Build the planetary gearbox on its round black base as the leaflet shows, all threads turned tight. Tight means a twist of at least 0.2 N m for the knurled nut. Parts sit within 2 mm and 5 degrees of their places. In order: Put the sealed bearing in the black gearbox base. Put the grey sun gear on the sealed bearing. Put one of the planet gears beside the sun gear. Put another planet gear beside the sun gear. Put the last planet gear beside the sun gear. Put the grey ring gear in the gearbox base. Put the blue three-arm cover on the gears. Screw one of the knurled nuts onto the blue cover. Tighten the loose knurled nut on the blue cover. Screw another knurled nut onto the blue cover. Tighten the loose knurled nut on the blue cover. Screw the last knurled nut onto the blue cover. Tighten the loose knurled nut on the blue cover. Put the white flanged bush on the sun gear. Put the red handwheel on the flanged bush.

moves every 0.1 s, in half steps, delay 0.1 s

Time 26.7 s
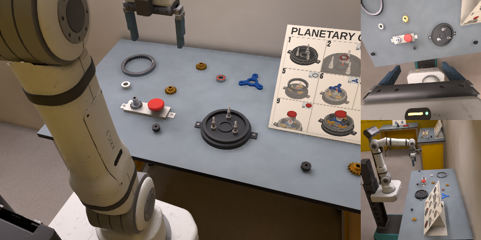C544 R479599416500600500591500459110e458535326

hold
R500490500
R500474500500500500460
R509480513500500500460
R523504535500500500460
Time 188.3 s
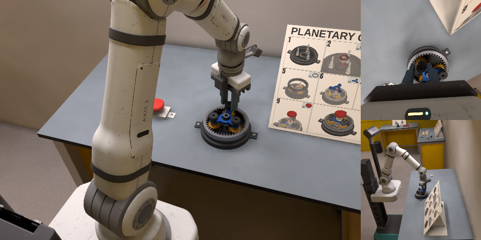C544 R525662425500600500567500426031e483543367

R500498500500392500500
R500498500499390498500
R500500500499390498500
R500500500500392500500
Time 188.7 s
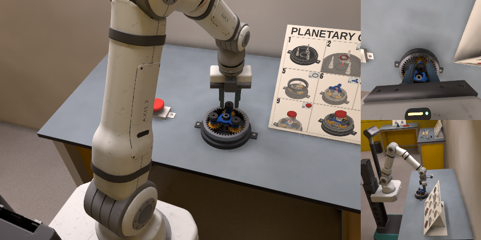C544 R525661425500600500600500499031e483543366

R500500500500392500500
R499500498500392500500
R499500498500392500500
R500500500500392500500
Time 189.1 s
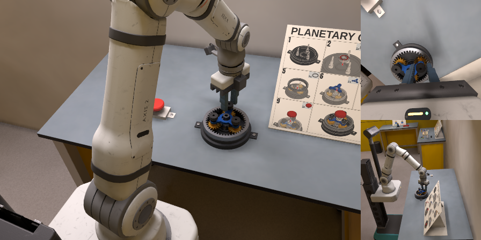C544 R525662425500600500569500573031e483543367

R500500500500392500500
R500500500500390500500
R500500500502390499500
R500498500502392499500
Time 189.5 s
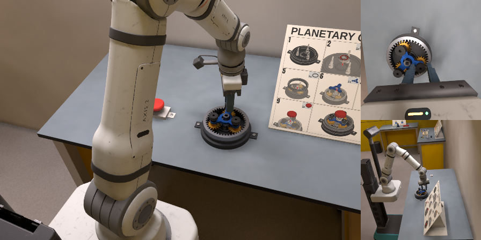C544 R525662425500600500493500600031e483543367

R500498500500398500481
R502500499500432500500
R502500499500476500500
R500500500500536500500
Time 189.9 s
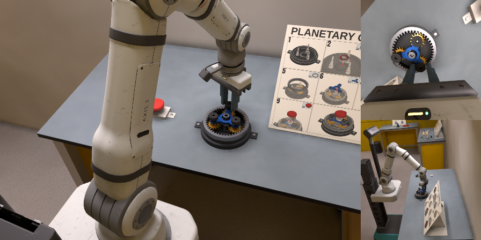C544 R525662425500600500437500578025e483543367

R500500500500584500500
R498500501500604500500
R498498501500608500500
R498498501500608500500
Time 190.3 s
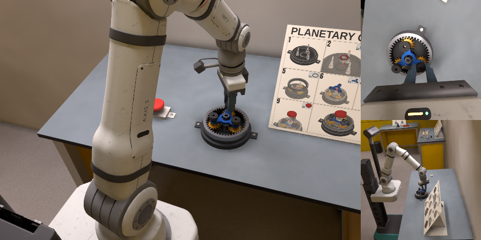C544 R525662424500600500493500600023e483543367

R498498501500608500500
R498498501500608500500
R499498503500608500500
R499498503500608500500
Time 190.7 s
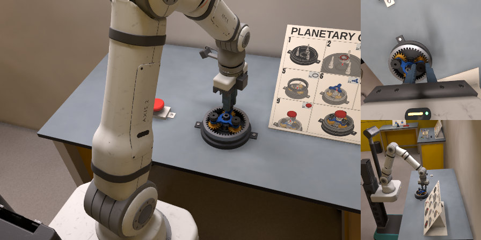C544 R525662424500600500568500573023e483543366

R499498503500608500500
R499498503501610502500
R499498503500610500500
R501498504500608500500
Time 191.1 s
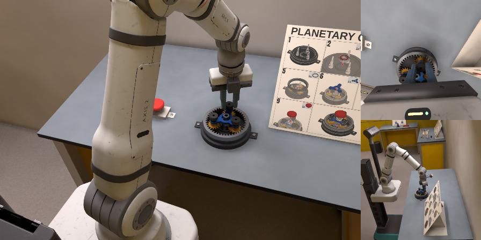C544 R525662424500600499600500499023e483543367

R501498504503608501500
R502498503502608499500
R502498503502608499500
R502498503502608499500
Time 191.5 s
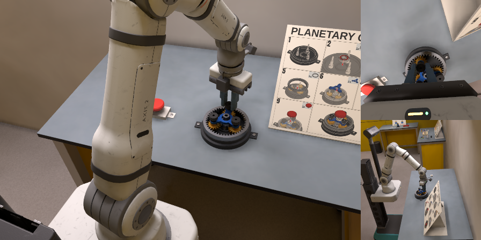C544 R525662424500600499568500426023e483543367

R502498503502608499500
R502498503502608499500
R502498503502608499500
R503498501502608499500
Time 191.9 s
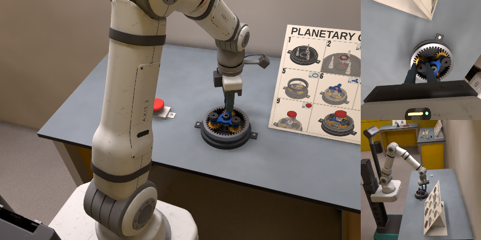C544 R524662424500600499492499400023e483543367

R503498501502608499500
R503498501502608499500
R503498501502608499500
R503498501500608500500
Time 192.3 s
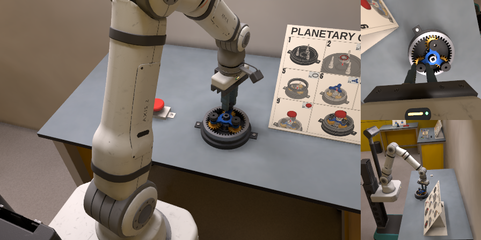C544 R525662425499600500422499438023e483543367

R502498499500608500500
R502498499499608498500
R502498499499602498510
R500498500500568500508
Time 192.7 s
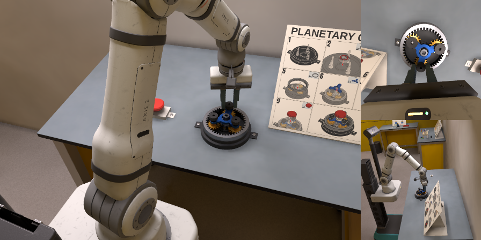C544 R525662425500600500401500514023e483543367

R500498500500532500500
hold
hold
hold
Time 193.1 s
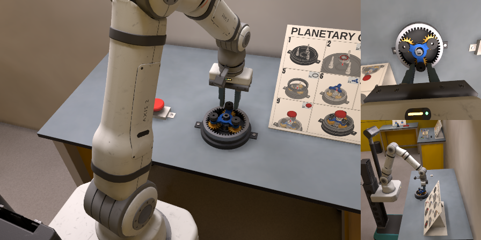C544 R525662425500600500407500537031e483543367

hold
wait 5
R500500500500456500500
R500500500500410500500
R500500500500394500500
